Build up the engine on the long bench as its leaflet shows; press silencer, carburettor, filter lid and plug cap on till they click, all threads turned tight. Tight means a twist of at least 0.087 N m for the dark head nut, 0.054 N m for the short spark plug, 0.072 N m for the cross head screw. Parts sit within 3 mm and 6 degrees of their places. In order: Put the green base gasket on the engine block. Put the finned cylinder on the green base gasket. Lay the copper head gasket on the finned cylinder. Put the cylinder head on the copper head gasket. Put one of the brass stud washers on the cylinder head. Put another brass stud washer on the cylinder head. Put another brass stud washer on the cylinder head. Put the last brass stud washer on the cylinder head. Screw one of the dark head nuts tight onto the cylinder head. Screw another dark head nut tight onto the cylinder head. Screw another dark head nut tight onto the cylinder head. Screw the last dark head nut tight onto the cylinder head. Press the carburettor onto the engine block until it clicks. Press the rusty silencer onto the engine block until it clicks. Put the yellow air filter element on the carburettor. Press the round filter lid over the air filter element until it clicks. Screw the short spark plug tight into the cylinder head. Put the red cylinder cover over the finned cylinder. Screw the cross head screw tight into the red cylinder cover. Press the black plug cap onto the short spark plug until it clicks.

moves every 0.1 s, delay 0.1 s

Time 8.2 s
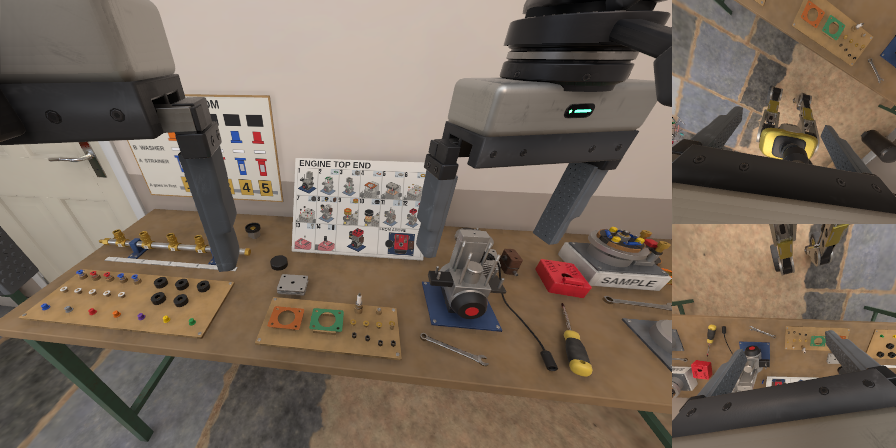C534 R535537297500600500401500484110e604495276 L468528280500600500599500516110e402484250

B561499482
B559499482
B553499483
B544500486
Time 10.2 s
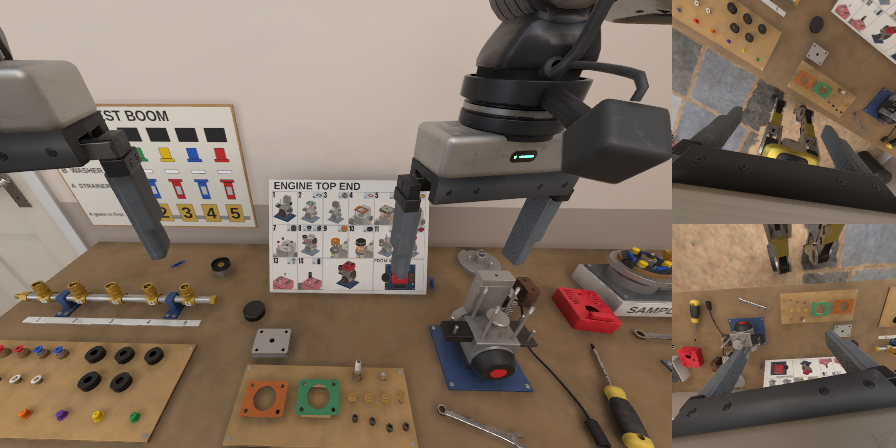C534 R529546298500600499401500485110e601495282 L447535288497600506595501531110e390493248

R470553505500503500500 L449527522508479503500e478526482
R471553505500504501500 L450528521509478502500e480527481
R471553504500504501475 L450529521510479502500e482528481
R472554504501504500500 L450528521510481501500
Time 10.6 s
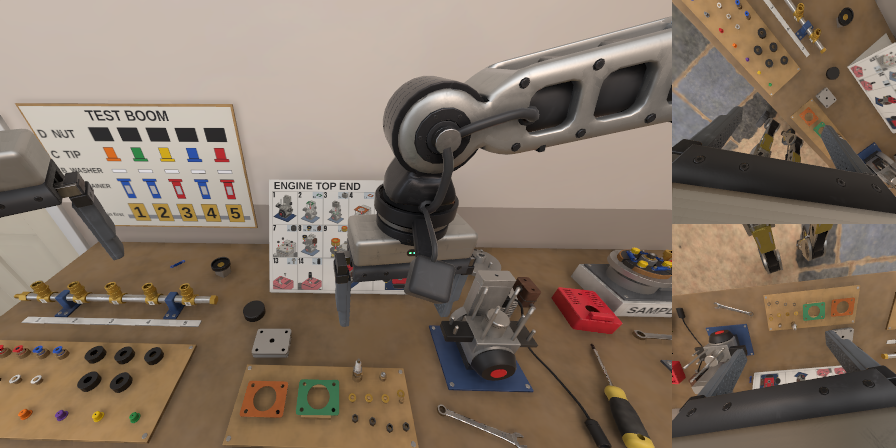C534 R517569300500600499400500490110e588496294 L425547297491598516581498559110e380504240

R472555505501504500500 L449526519509483500500
R473555505501504501500e460521523 L451523516507486500500
R474555504500504501500e459524520 L456518513505490501500
R475555504500504501500e460529518 L468509509503495501500
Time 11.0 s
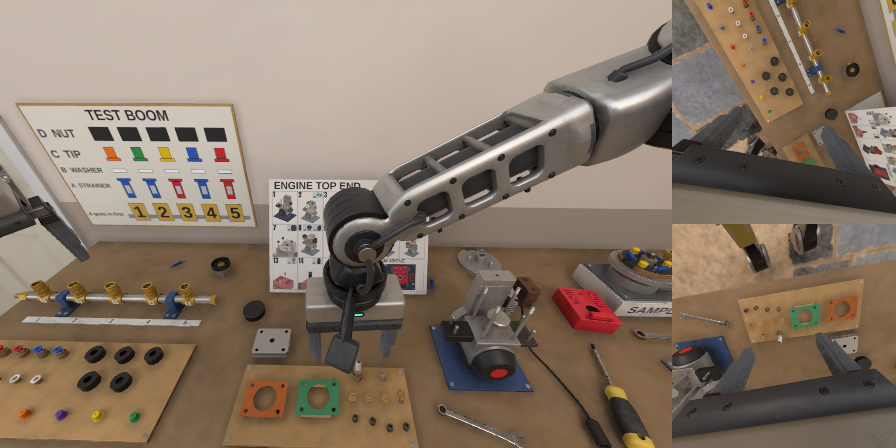C534 R505593302501600500400501496085e571503305 L404558305486596524565490575110e374516232

R475555505501504501500e461532515 L480502504
R478553505501503501500 L490499501
R482548504
R489535503
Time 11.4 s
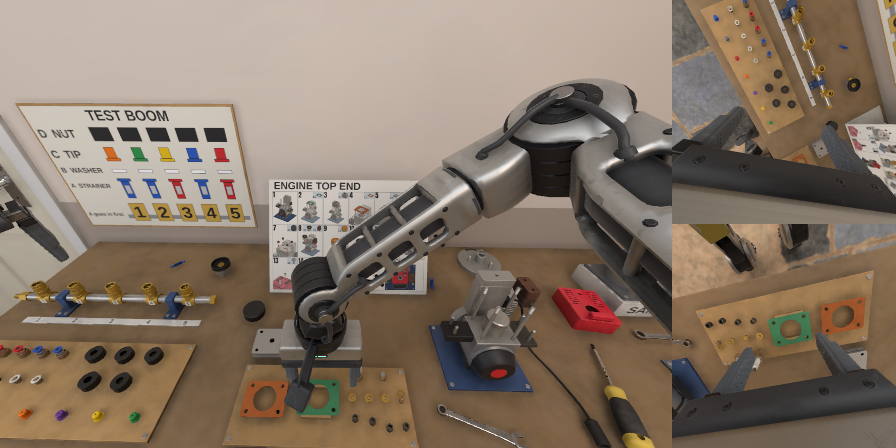C534 R495616303500600500400500500085e554517312 L396560306485596525563490577110e373520229

R495522502501501500500
R498510501
hold
hold
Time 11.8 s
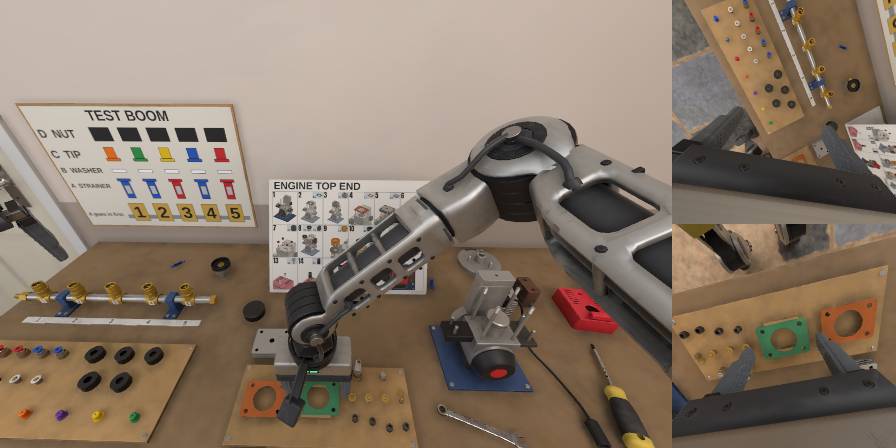C534 R492625304500600500400500501085e549525313 L396560306485596525563490577110e373520229

R500503501
R500507501
R501512501
R501515501
R500512501
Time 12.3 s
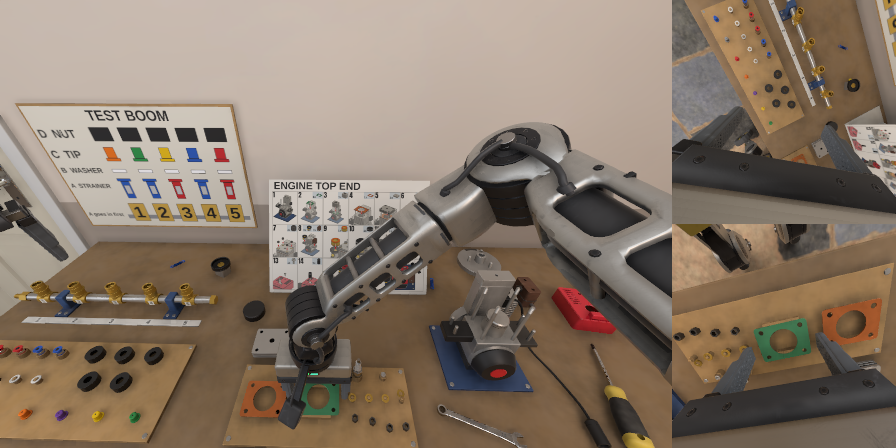C534 R493627304500600500400500501085e548527313 L396560306485596525563490577110e373520229

R500507500
hold
hold
hold
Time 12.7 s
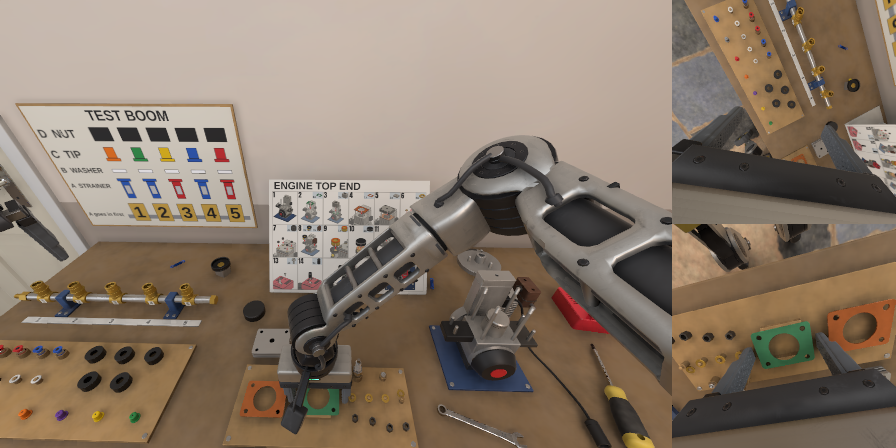C534 R493631304500600500400500501085e547530313 L396560306485596525563490577110e373520229

R500500500499500500480
hold
hold
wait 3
R500494500
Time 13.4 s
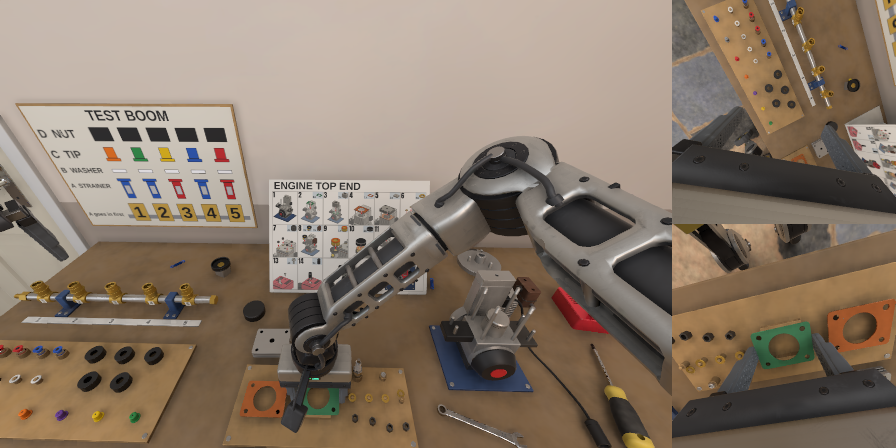C534 R493631304500600499400500501075e548530313 L396560306485596525563490577110e373520229

R501486501
R505473502
R511462502e519470497
R522455505e530465494
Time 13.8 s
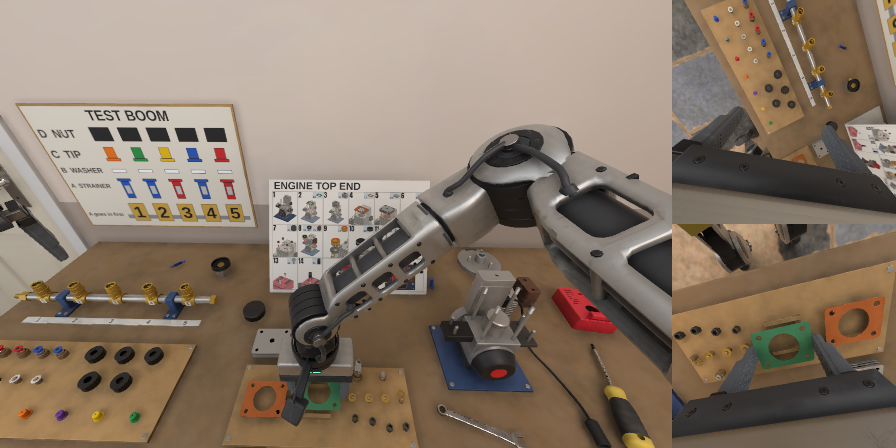C534 R494625304500600500400500501075e550526313 L396560306485596525563490577110e373520229

R532454508500500500500e542466490
R541457510
R545462511
R549467512
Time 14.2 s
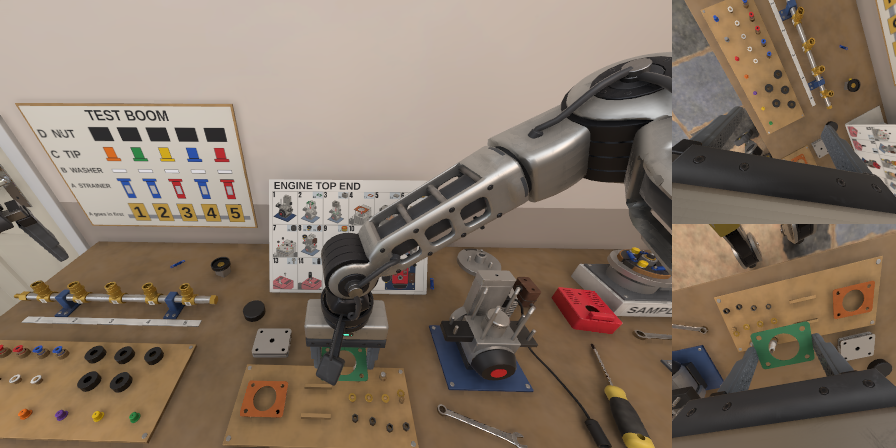C534 R507605308499600500400499501075e568511309 L396560306485596525563490577110e373520229

R552471512e559495474
R554474513e559505471
R555476514e556510467
R556479514e551518465
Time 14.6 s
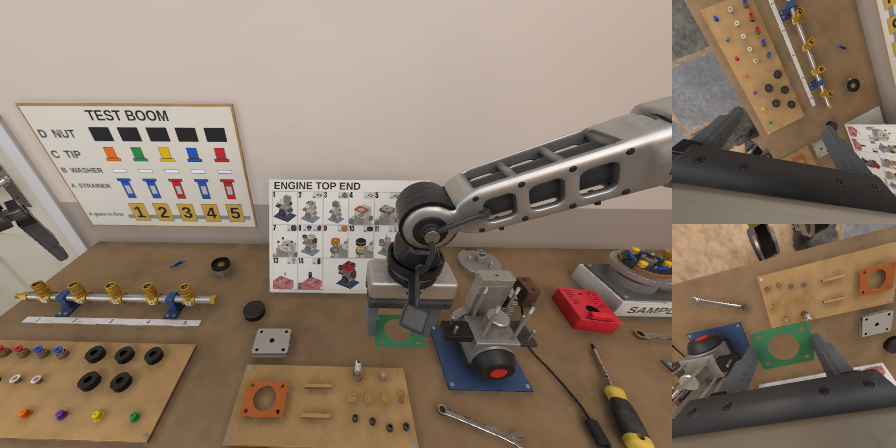C534 R528592313499600500400499501075e594509298 L396560306485596525563490577110e373520229

R557482514500501499500
R558485515
R558488515
R556494515
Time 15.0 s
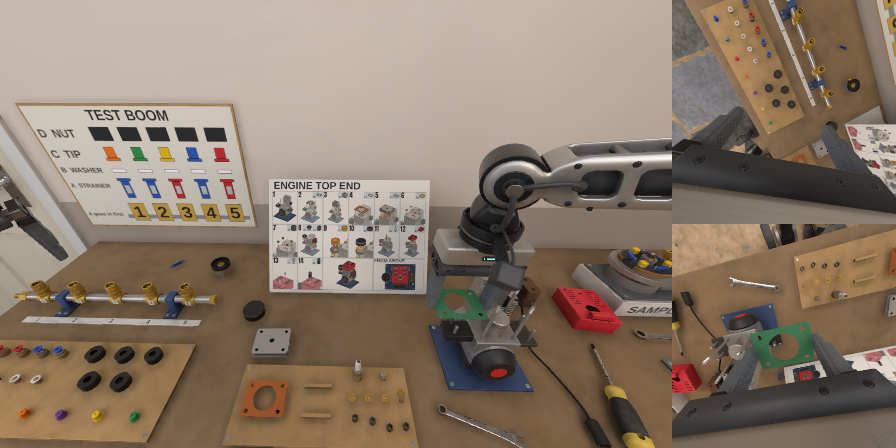C534 R552583319499600500400499502075e614516281 L396559306485596525563490577110e373520229

R551499513
R537504509
R521508506
R510507503
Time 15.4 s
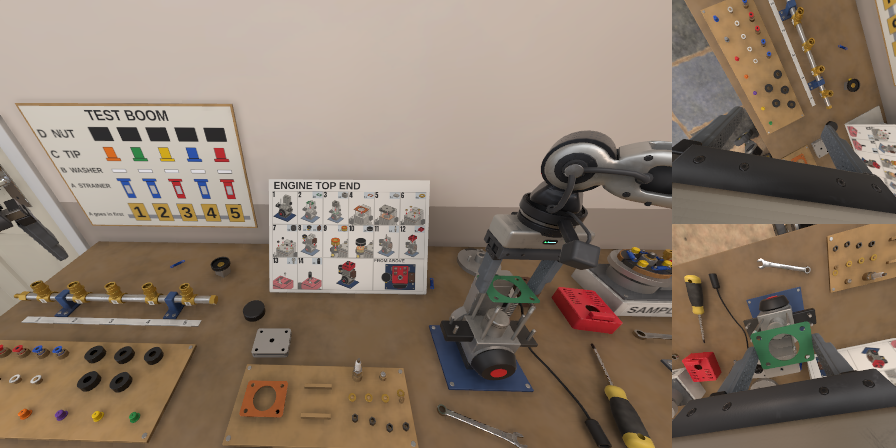C534 R573582324499600500400499502075e622524271 L396559306485596525563490577110e372520229

hold
hold
hold
R500505499499500499500
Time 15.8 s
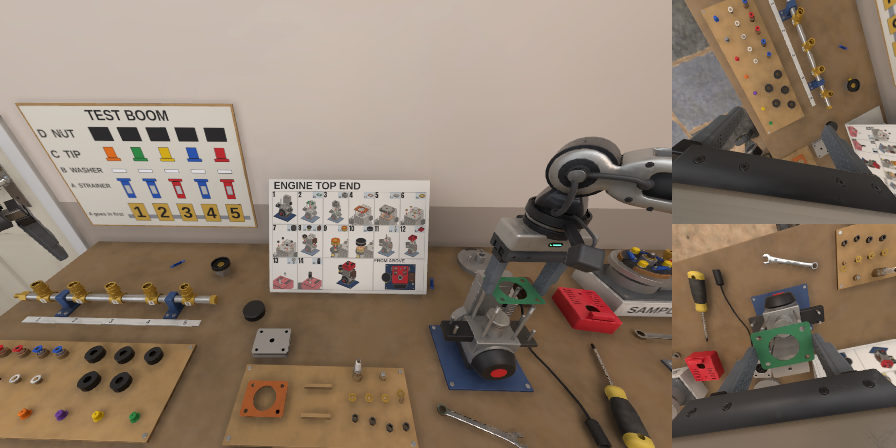C534 R575584325499600500400499502075e622525270 L396559306485596525563490577110e373520229

R500510499
R500511500499501500500
R500511500
R500516500
